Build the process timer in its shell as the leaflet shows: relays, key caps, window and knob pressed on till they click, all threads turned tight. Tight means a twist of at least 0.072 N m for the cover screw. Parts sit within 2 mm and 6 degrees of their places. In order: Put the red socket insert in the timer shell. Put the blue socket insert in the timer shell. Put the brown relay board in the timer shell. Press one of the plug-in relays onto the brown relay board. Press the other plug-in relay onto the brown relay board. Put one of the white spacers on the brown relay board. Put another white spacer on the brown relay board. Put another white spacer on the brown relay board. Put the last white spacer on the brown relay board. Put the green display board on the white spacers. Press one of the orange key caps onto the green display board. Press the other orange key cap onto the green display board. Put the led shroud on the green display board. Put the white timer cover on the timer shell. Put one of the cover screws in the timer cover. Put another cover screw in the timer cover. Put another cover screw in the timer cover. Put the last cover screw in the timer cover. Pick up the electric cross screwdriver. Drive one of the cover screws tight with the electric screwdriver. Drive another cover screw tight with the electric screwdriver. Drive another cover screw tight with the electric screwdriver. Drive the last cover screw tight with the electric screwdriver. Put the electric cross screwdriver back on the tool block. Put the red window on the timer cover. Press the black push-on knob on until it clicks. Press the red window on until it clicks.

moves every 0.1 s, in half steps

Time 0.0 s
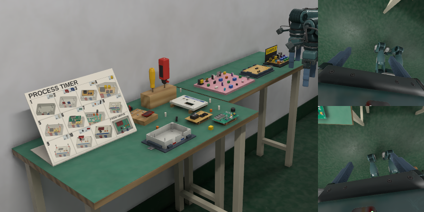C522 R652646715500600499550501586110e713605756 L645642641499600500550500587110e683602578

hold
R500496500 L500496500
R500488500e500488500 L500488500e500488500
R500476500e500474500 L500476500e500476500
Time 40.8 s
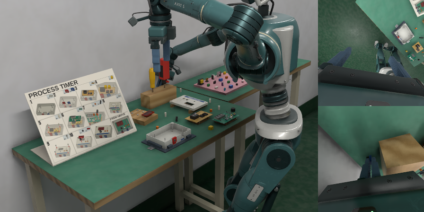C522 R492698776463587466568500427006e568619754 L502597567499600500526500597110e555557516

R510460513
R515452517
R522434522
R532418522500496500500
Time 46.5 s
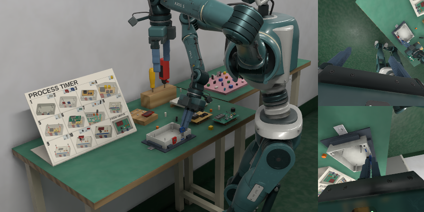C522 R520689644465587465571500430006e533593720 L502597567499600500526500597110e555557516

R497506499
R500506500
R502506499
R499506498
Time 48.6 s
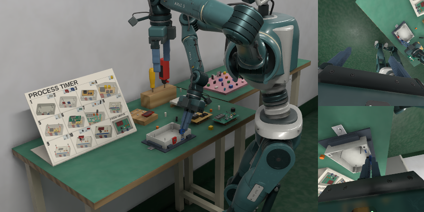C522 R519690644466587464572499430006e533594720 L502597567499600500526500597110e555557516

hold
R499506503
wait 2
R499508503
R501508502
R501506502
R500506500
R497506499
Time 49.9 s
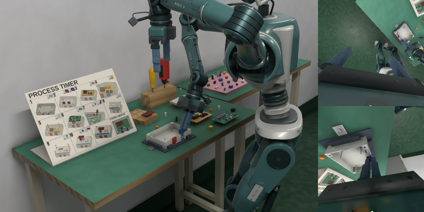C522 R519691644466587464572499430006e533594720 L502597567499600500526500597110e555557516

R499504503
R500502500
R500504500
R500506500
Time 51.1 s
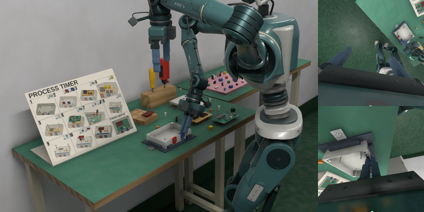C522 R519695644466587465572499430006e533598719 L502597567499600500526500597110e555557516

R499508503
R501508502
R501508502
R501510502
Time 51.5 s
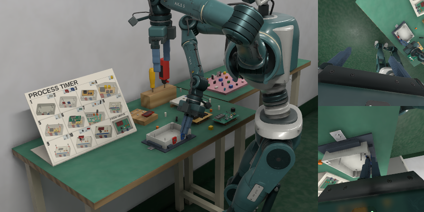C522 R519696644466587464572500430006e533599720 L502597567499600500526500597110e555557516

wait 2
R498510501502502499500
hold
R500508500
R501508502500500500500
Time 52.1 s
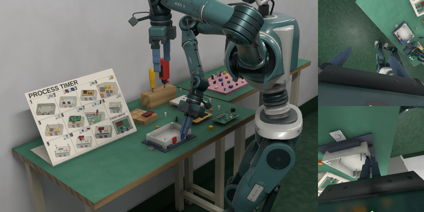C522 R519696644465587464571500430006e533599720 L502597567499600500526500597110e555557516

R500500500
hold
hold
hold
hold
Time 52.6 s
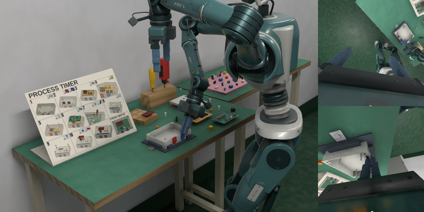C522 R519696644465587464571500430006e533599720 L502597567499600500526500597110e555557516

R500500500500500500540
R500500500500500500540
R500502500500500500540
R500500500500500500540
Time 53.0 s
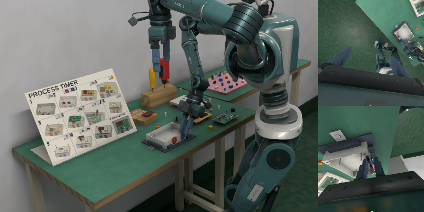C522 R519696644465587464571500430024e533599720 L502597567499600500526500597110e555557516

R500500500500500500540
R500500500500500500540
R500500500500500500540
R500500500500500500539
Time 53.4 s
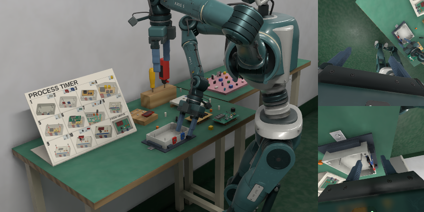C522 R519696644465587464571500430060e533599720 L502597567499600500526500597110e555557516

hold
hold
hold
hold
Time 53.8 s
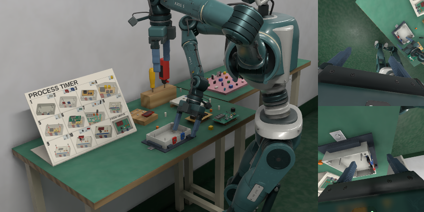C522 R519696644465587464571500430090e533599720 L502597567499600500526500597110e555557516

hold
R500496500
R500492500
R500484500
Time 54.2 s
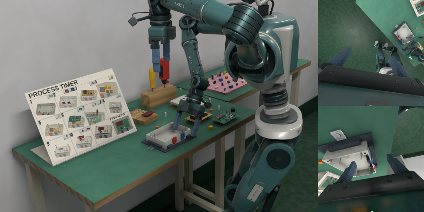C522 R519695644465587464571500430090e533599720 L502597567499600500526500597110e555557516

R499476503502500499500
R507472519506500494500e507466512
R518472541510500489500e516462526
R529478571515500486500e529466548
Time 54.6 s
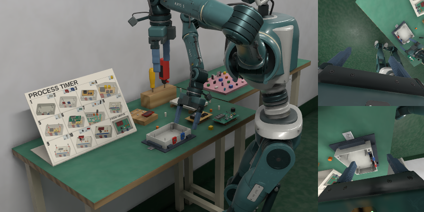C522 R522689650470590469571500430090e535592723 L502597567499600500526500597110e555557516

R537486597519500481500e543472567
R543492610523500479500e555486579
R545494613523498479500e567498588
R548494614522498478500e579514588
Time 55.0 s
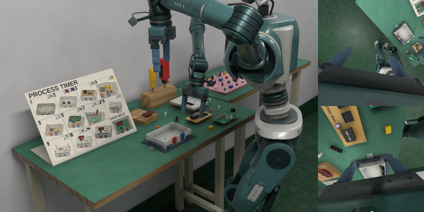C522 R531687674484597484572500430090e547588740 L502597567499600500526500597110e555557516

R547496612523500477500e585526582
R543508598521500480500e573532563
R535520577517500482500e555534544
R519524547513500487500e527534521
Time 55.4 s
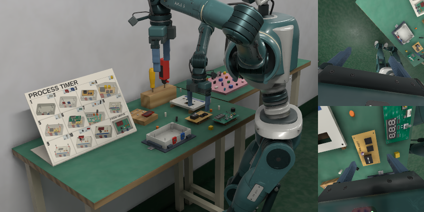C522 R540689693498600497571499430090e562594754 L502597567499600500526500597110e555557516

R507526519509500492500e503530505
R500516504e493514497
hold
hold
hold
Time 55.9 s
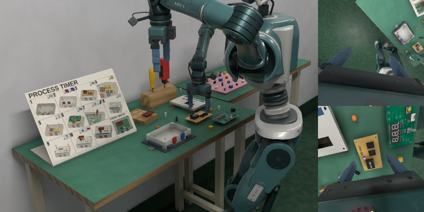C522 R540691694500600500572500430090e563598754 L502597567499600500526500597110e555557516

R498508501
R498518504
R498532504
R498538504501500502500
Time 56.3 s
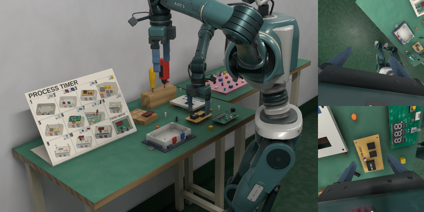C522 R540695695500600500572500430090e562600754 L502597567499600500526500597110e555557516

R498534501
R500524500
R500512500
hold
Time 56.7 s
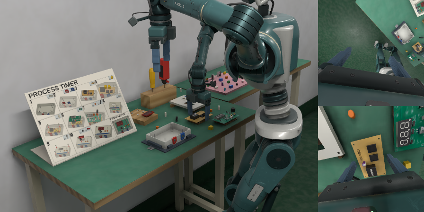C522 R540701695500600501572501430090e561604753 L502597567499600500526500597110e555557516

R500500500
hold
R500500500500500500460
R500500500500500500460
R500500500500500500460
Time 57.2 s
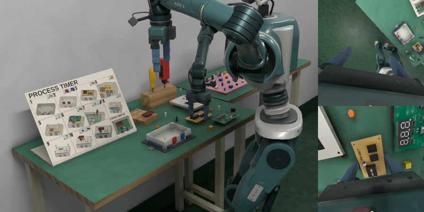C522 R540701695500600501572501430072e561604753 L502597567499600500526500597110e555557516

R500500500500500500460
R500500500500500500490
R500500500500500500490
R500500500500500500490
hold
R500498500
R500490500
R499480498
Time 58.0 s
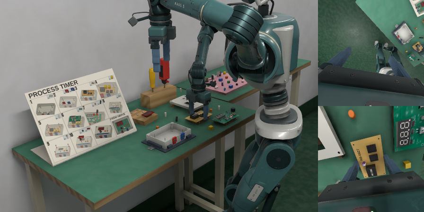C522 R540700695500600500572501430071e561603753 L502597567499600500526500597110e555557516

R490468487
R478462471
R460468445
R443476425
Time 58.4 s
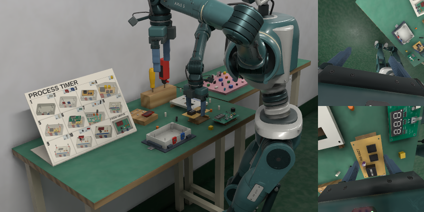C522 R535693688499600500572501430071e555600749 L502597567499600500526500597110e555557516

R435484413
R434486411
R434486411e437502419
R434488411498502501500e444504415
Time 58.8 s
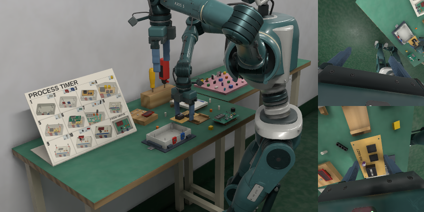C522 R520690669500600501571500430071e540601733 L502597567499600500526500597110e555557516

R432488410e452504417
R435492413
R445504425
R459516443
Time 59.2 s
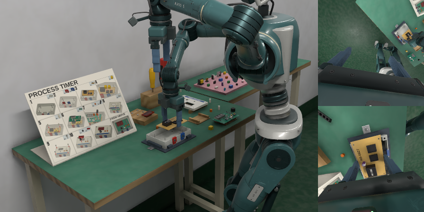C522 R507689651500600500571500429071e531603715 L502597567499600500526500597110e555557516

R477522470
R491522489
R498514501
R499504503
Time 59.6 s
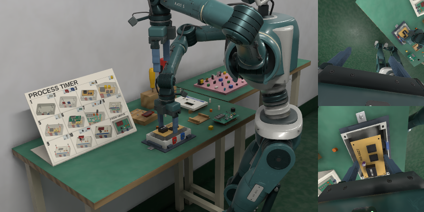C522 R504693647500600500571500430071e530607710 L502597567499600500526500597110e555557516

hold
hold
R501502502
R501504502
R503508501503500501500
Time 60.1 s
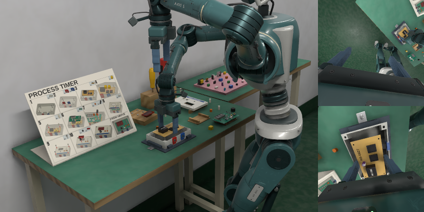C522 R504693647499600500571501429071e530607710 L502597567499600500526500597110e555557516

R501508502
R501508502
R500508500
R500508500
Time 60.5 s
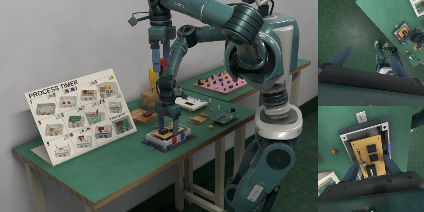C522 R504695647499600501571501430071e530608709 L502597567499600500526500597110e555557516

R500510500
R500510500
R500510500
R500510500
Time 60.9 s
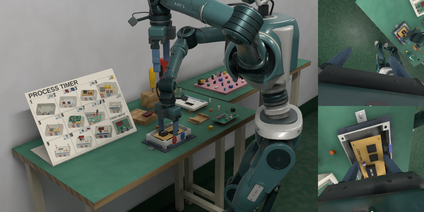C522 R504698648499600501571501430071e530610709 L502597567499600500526500597110e555557516

R500510500
R500510500
R500510500
R500512500
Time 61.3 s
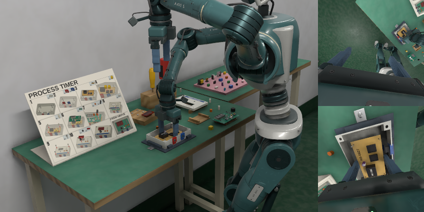C522 R504700648499600501571501430071e530611709 L502597567499600500526500597110e555557516

R500512500
R500510500
R500510500
R500510500
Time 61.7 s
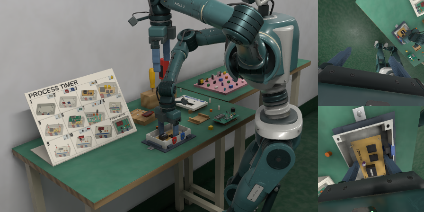C522 R504702647500600501571501430071e530613708 L502597567499600500526500597110e555557516

R500510500500500500500
hold
hold
R500500500500500500500
hold
